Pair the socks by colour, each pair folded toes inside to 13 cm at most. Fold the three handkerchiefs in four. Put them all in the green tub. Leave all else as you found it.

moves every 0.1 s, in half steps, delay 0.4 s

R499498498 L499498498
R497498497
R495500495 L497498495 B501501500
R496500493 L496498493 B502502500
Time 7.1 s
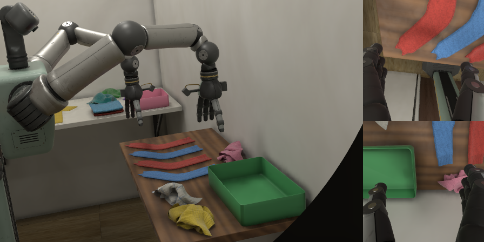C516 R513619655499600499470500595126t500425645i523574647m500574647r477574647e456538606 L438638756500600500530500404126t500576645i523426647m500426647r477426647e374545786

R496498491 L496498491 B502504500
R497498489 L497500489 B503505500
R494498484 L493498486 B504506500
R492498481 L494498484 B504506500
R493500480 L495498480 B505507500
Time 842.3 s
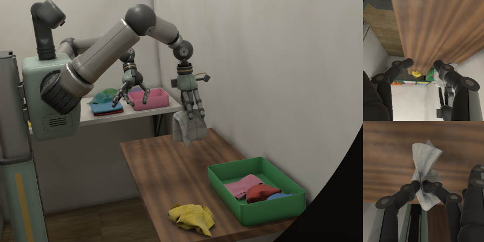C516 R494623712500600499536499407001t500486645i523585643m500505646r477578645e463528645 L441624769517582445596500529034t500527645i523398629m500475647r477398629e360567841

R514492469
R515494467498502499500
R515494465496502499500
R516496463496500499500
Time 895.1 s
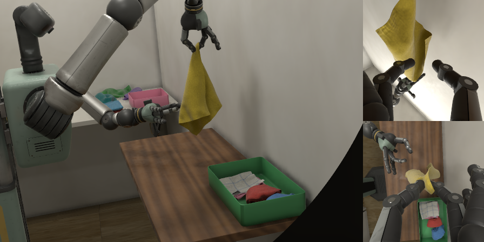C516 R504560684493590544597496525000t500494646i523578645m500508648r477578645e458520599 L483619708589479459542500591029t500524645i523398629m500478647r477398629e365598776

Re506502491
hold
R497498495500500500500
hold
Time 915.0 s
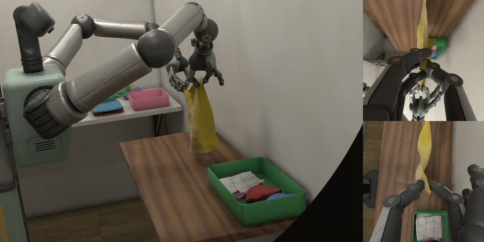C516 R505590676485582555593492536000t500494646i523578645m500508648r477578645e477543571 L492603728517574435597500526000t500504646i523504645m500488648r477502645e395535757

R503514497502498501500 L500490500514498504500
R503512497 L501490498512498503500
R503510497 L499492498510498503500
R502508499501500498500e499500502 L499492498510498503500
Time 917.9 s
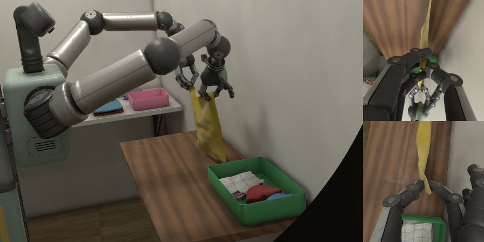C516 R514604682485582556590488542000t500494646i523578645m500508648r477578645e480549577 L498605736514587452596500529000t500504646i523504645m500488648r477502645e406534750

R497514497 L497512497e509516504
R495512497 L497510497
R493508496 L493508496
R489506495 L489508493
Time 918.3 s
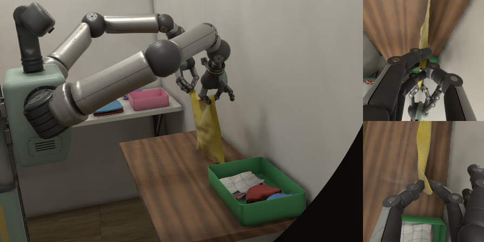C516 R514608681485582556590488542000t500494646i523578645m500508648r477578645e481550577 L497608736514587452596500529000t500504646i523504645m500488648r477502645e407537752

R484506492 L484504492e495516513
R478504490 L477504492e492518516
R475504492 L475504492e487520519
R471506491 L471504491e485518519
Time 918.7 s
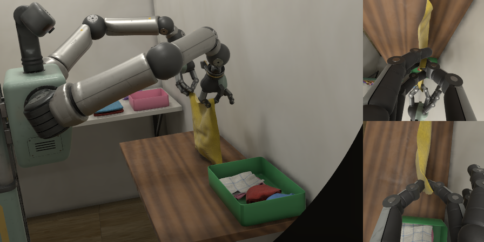C516 R513610681486582556590488542000t500494646i523578645m500508648r477578645e481552576 L496610736514587452596500529000t500504646i523504645m500488648r477502645e406539754

R472506489 L471506491
R472506489499498502500 L472506489
R472506489 L472506489
R471508491500500500500 L472506489
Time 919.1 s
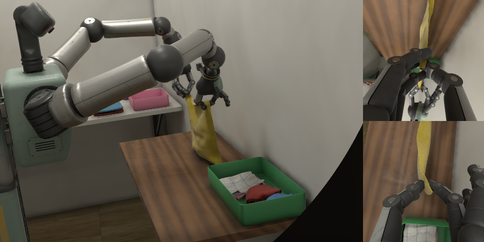C516 R508611680486582556590488541000t500494646i523578645m500508648r477578645e481553571 L491612734515587452596500529000t500504646i523504645m500488648r477502645e402543758

R471510491 L472508489
R472510489 L471510491
R472510489 L471512491
R472512489 L472512489
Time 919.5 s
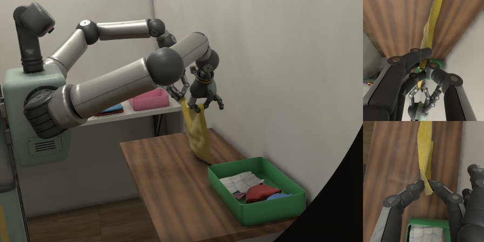C516 R502613678485582555590488542000t500494646i523578645m500508648r477578645e482554568 L486613732514587452596500529000t500504646i523504645m500488648r477502645e397545762

R473514491e501506490 L472512489
R473514491e501506490 L474512489
R473516491e501508490 L475514492
R474518489 L475518492
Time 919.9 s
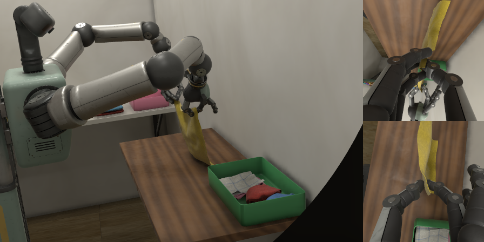C516 R496616676485582555590488542000t500494646i523578645m500508648r477578645e482557564 L480616731514587452596500529000t500504646i523504645m500488648r477502645e391547765

R476518490 L476518490
R476520490 L476518490
R477520492 L477520492
R479520493 L477520492
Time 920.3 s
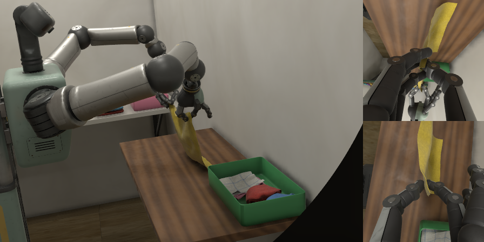C516 R491620674485582555590488542000t500494646i523578645m500508648r477578645e482558561 L475620729514587452596500529000t500504646i523504645m500488648r477502645e387550768

R479520493 L479520493
R479520493 L482520491
R484518492 L484520492
R484520492 L483520494e494522509
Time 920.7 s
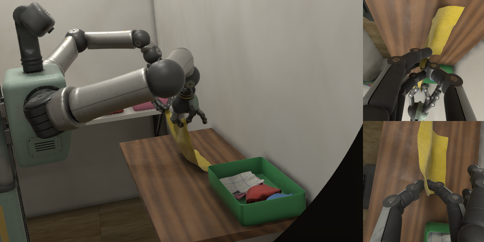C516 R486624673485582556590488542000t500494646i523578645m500508648r477578645e482561559 L470625728514587452596500529000t500504646i523504645m500488648r477502645e383553770

R486520492 L485518494
R487520495 L487518495
R487518495 L487516495
R489516495 L487516495
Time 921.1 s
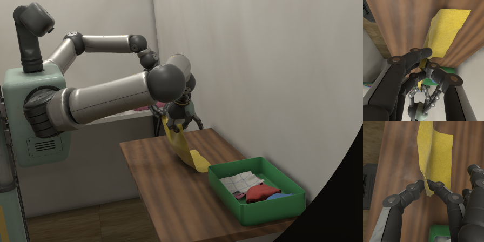C516 R483629672485582556590488542000t500494646i523578645m500508648r477578645e482563557 L466629726514586452596500529000t500504646i523504645m500488648r477502645e380557772

R489514495 L489516495
R491514496e499500502 L491514496
R495508497e499498502
hold
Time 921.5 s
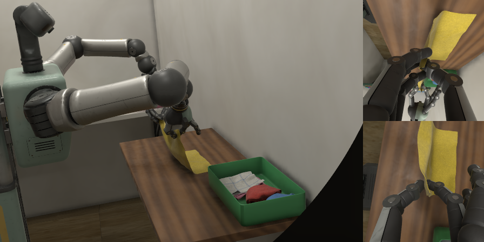C516 R480633671485582556590488542000t500494646i523578645m500508648r477578645e482566557 L464633726514587452596500529000t500504646i523504645m500488648r477502645e379559773

hold
L499498498
hold
hold
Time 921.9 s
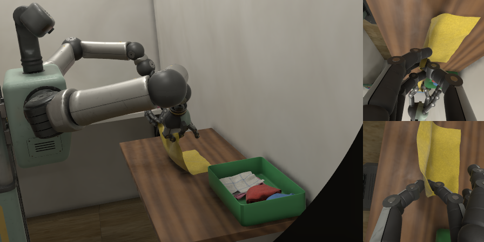C516 R479635671485582556590488542000t500494646i523578645m500508648r477578645e482566556 L463635725514586452596500529000t500504646i523504645m500488648r477502645e378561773

R501502498 L501500498
R502504499 L502504499
R502508499 L504506501499498502500
R504508499 L504508501
R506508500 L504508499499500504500
R506510500 L506510500
R507512498 L508510500499500502500
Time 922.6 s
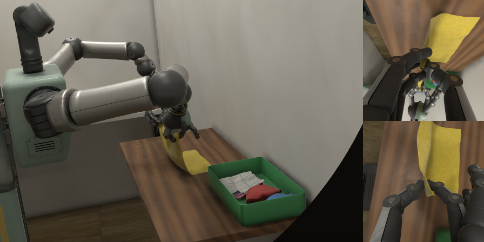C516 R480636671485582556590488542000t500494646i523578645m500508648r477578645e482567557 L463636725514587452596501529000t500504646i523504645m500488648r477502645e379561773

R507512498 L508510500499500502500
R508512500 L508512500499500504500
R508514500 L508514500498500506500
R511516499498500499500 L510516503498500506500
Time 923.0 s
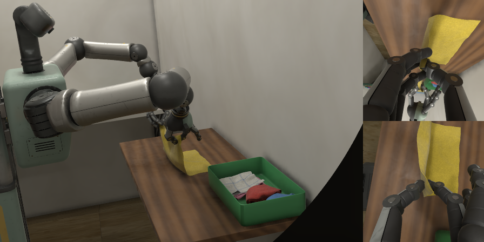C516 R481638671485582556590488542000t500494646i523578645m500508648r477578645e483568557 L465639726512586451595503530000t500504646i523504645m500488648r477502645e382561773

R513518499 L512516503498500506500
R512518501 L512518501498500506500
R512520501 L514518502498500506500
R514520502498500499500 L514518502498500506500
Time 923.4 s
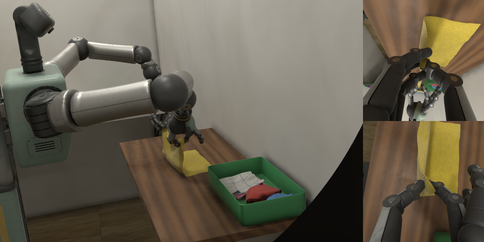C516 R483642671485582555590488542000t500494646i523578645m500508648r477578645e483570558 L467642727509586450595507529000t500504646i523504645m500488648r477502645e386561772

R514520502 L516518502498500506500
R516518502499500498500 L516520502498500506500
R518520503499500498500 L518520503498500508500
R518520503498500499500 L520520503498500508500
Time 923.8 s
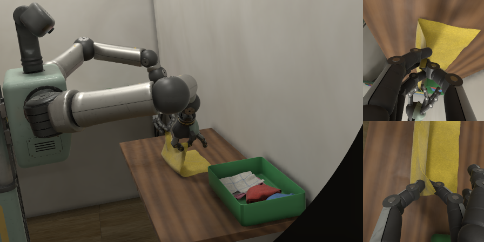C516 R486646672485582555590488542000t500494646i523578645m500508648r477578645e484572560 L470646727505586449595512529000t500504646i523504645m500488648r477502645e393562770

R518520503498500499500e503502521 L520520503498500508500
R520518503497500497500 L520518503498500506500
R522516504 L519516505498500506500
R518516503498500499500 L519516505498500506500
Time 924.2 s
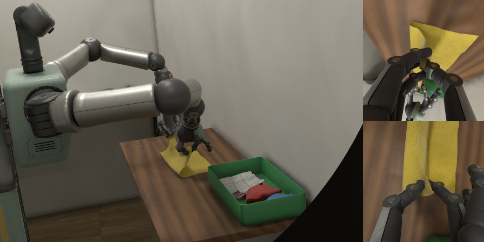C516 R490651673486583553590489542000t500494646i523578645m500508648r477578645e485574563 L474651728500585448594517529000t500504646i523504645m500488648r477502645e401563767

R518514503498500499500 L518514503498500506500
R516512502 L516512502498500506500
R514512504498500499500 L516512502499500504500
R514510504 L514510502499500504500
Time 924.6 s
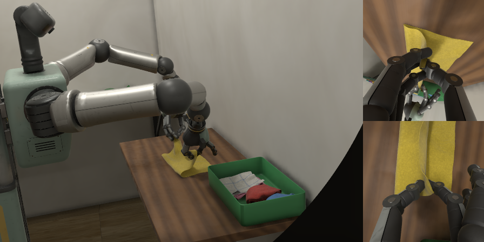C516 R495655674486585552590489543000t500494646i523578645m500508648r477578645e485574567 L479655730496584446593523528000t500504646i523504645m500488648r477502645e409565762

R514510504497500497500 L512510503499498504500
R512510503 L512508503499498504500
R510506503 L512508501499500504500
R508506500498500499500 L510508501
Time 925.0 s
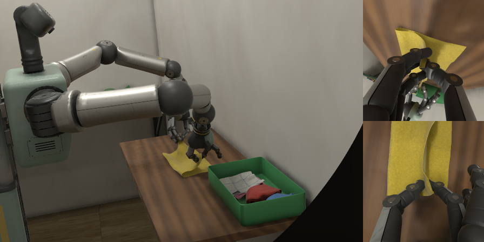C516 R499658675486585550590489543000t500494646i523578645m500508648r477578645e486576570 L483658731493583445592527528000t500504646i523504645m500488648r477502645e416566758

R508506500 L508506500499500502500
R504502501 L504500501499500502500
L501498498
hold
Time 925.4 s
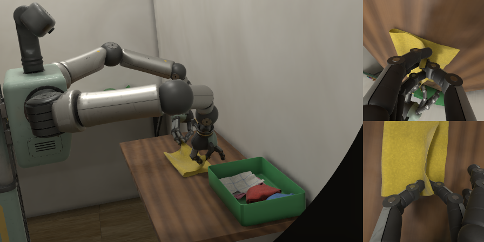C516 R502660676487586549590489543000t500494646i523578645m500508648r477578645e486576573 L486660731490583444591530528000t500504646i523504645m500488648r477502645e421568755

hold
hold
hold
R500498500
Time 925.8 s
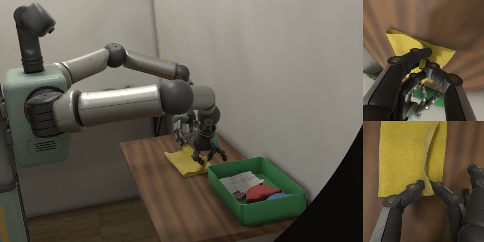C516 R503661676487587548590489543000t500494646i523578645m500508648r477578645e486576574 L487661732489582444591531528000t500504646i523504645m500488648r477502645e423569753

hold
hold
hold
R502502499 L500502500
R504504499 L504504501
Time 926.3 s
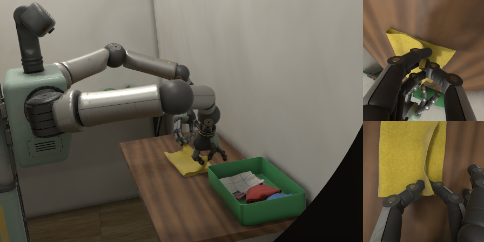C516 R503661677487587548590489543000t500494646i523578645m500508648r477578645e486576574 L487661732489582444591531528000t500504646i523504645m500488648r477502645e423569753

R506506502 L508506500
R508506502498500499500 L510506501
R510506501 L510506501
R508506500 L510506501
R506506502 L508506500
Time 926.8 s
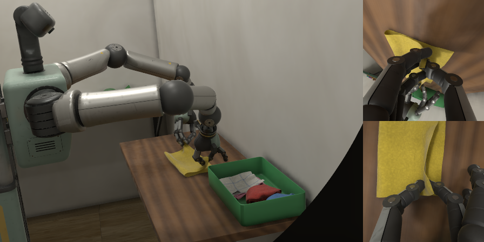C516 R504662677487587548590489543000t500494646i523578645m500508648r477578645e486577575 L488662732489582444591531528000t500504646i523504645m500488648r477502645e424569752

R506504502498500499500 L506504502
L502502501
hold
hold
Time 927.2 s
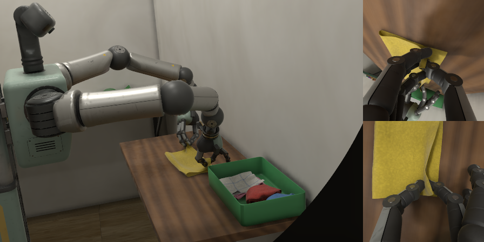C516 R506664678487587547590490543000t500494646i523578645m500508648r477578645e486578577 L491664733489582444591531528000t500504646i523504645m500488648r477502645e427571749

hold
Rt500508496i500502499m500485494r500502499 Lt500492495i500499500r500499500
Rt500505497i500511494m500489496r500511494 L499498498t500495497i500496501m500510497r500497501
R501500498t500497499i500517490m500498498r500518489 L499498498501500498500t500503499i500490502m500506498r500492502
Rt500499499i500517489m500497499r500518488 Lt500502500i500493502m500508498r500495502
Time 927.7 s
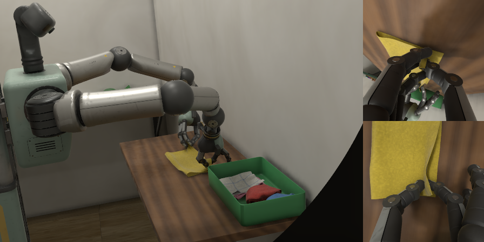C516 R507664678487588547590490543000t500494646i523578645m500508648r477578645e486577578 L491664733489582444591531528000t500504646i523504645m500488648r477502645e428572749

Rt500496499i500514490m500501498r500513491 L499498498t500505499i500492501m500505498r500493501
R498498499t500498499i500509493m500499498r500509493 L501498498501500498500t500502499i500497500m500507497r500497500
R500498500t500495500m500503499 L501498498t500505499i500495500m500503497r500495500
R502498499t500497500i500502498m500502500 L500498500501500498500t500503499i500498500m500503498r500498500
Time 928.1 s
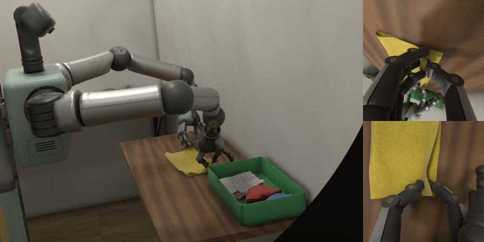C516 R507664678487588547590490543000t500492645i523593636m500509648r477594636e486578578 L491664733490582444591530528000t500506645i523497646m500489648r477497646e427572749

R504498499t500495500m500505500 L502498501501500496500t500506499i500495500m500499498r500495500
R506498502t500498500m500502500 L506498502t500503500i500497500m500498500r500497500
R508498502t500495500m500505500 L508496502503500497500t500504500i500494500m500493501r500495500
R510498503t500498500m500502500 L510498501503500497500t500502500i500496500
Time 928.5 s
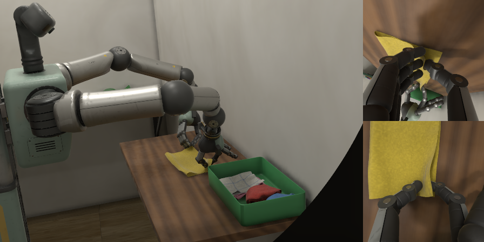C516 R507664678487588547590490543004t500488645i523602630m500510646r477602630e486578578 L492664733491583445592529528000t500511645i523493646m500493646r477492646e427572749

R510498503498500499500t500496500m500505500 L510496501501500496500t500505500i500494500m500492501r500494500
R510496503t500498500m500502500 L510498503501500496500t500502500i500497500m500497500r500497500
R510496503t500496500m500504500 L509496504501498496500t500504500i500495500m500495500r500495500
R508498502t500498500m500502500 L506498502501498496500i500497500m500498500r500497500
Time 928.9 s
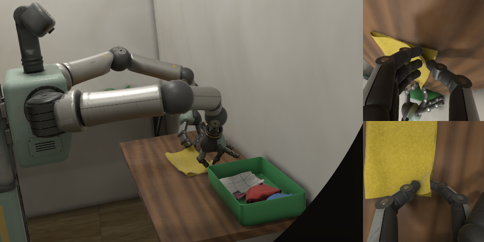C516 R509664679487588547590490543012t500484645i523602629m500514646r477602630e486578580 L494664734493584446592526528009t500515644i523488646m500488646r477488646e428572749

R504496501498502499500t500497500m500503500 L502496501502500494500t500503500i500497500m500497500r500497500
R501494498496502499500e498490516 L498494499502500494500i500498500m500498500r500498500
R500490500496502499500t500498500 L496490499503500495500t500502500m500498500
R498486499496504499500t500498500m500502500 L496486501504500493500i500498500m500498500r500498500
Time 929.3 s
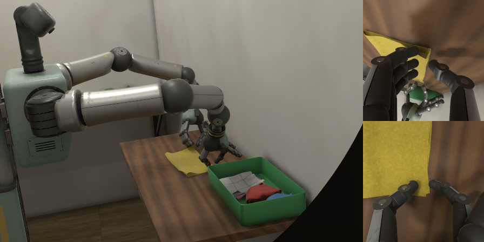C516 R512664680487588546590491543019t500481645i523602629m500518646r477602630e486577583 L497664735495584446593524529018t500519644i523483646m500483646r477483646e428572748

R498482499494504498500 L495482503502500492500i500499500
R498478499494504500500 L495478505502500492500t500501500i500499500
R498476499494502500500t500499500 L494476507502500492500
R499474498496502501500t500499500 L494474507502500492500t500501500i500499500m500499500
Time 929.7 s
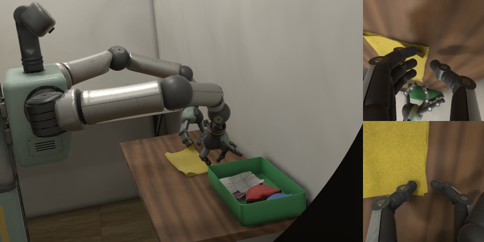C516 R512663680488589543590491542023t500479645i523602629m500520646r477602630e486575584 L497663736499585448594519529022t500521644i523481646m500481646r477481646e425571751

R499474498496504499500t500499500 L495474505502500494500
R499474498496504499500t500499500m500501500 L494472507502500494500
R498474499496502501500t500499500 L492474506503500495500
R498476499496502501500 L493476504503500497500
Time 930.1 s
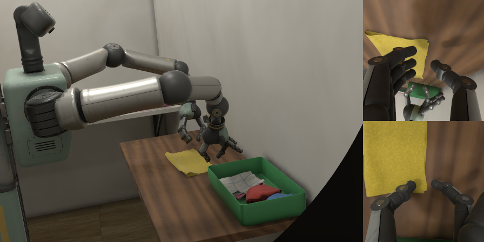C516 R512658680489591539591494540025t500478645i523602629m500521646r477602630e485572587 L496658737504586449595513529024t500522644i523480646m500480646r477480646e420568756

R499484498 L496484501501500498500
hold
hold
R499500498
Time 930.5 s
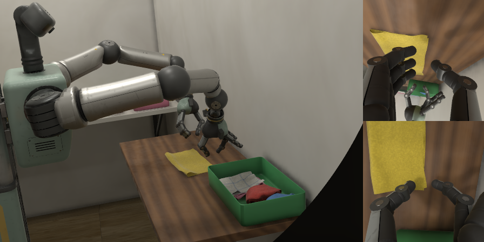C516 R512653680490593537592495538027t500477645i523602629m500522646r477602630e485568588 L495653739507586450595509529025t500522644i523479646m500479646r477480646e416565758

hold
hold
R494496500499494498500t500499500m500501500 L493494502501500498500t500501500r500499500
R490492506497488495500t500498500m500502500 L490488508
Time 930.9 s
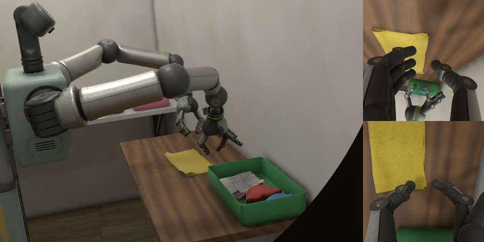C516 R512652680490593536592495538027t500477645i523602629m500522646r477602630e485568588 L495653739507586450595509529025t500522644i523479646m500479646r477480646e415564758

R487490509497484495500 L484482512499500498500
R485490511498482493500t500498500 L482482512499500496500i500499500m500499500r500499500
R487490511498480493500m500501500e491480529 L480482513
R484488512496478493500t500498500m500502500e489480536 L478478515499500496500t500501500i500499500m500499500
R484488512496476493500e489484536 L475478516499500496500
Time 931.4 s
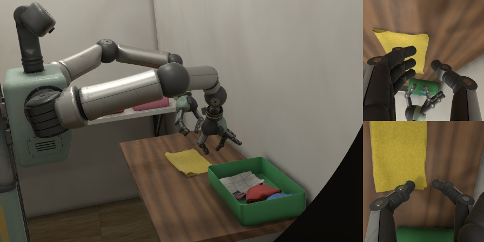C516 R511652681490593534590494544030t500476645i523603629m500523646r477602630e484566591 L494651741508586450595508529026t500523644i523479646m500479646r477479646e413563760

R481490516496472491500 L475478518499500496500i500499500m500499500r500499500e476500514
R480490513494472490500t500498500m500502500 L473476516499500496500
R480490513494472490500 L469476515499500496500t500501500i500499500m500499500
R479490515494470490500t500497500m500503500 L467476514500500494500
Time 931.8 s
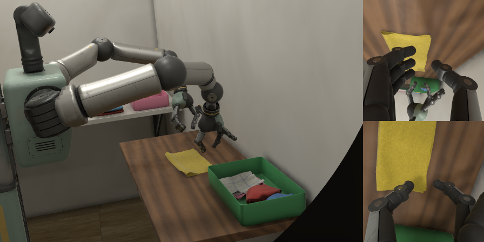C516 R508650684490595530581491557033t500474645i523602629m500525646r477602630e482562597 L490647744511585449595505530027t500523645i523478647m500478646r477478646e406562764

R481492516495468488500t500498500m500501500 L467476516500500494500
R481492516495466488500t500497500m500503500 L467476516
R479492517495466488500t500498500m500501500 L465476514t500501500i500499500m500499500r500499500e477506510
R481494516495466488500t500497500m500503500 L464476511498500499500
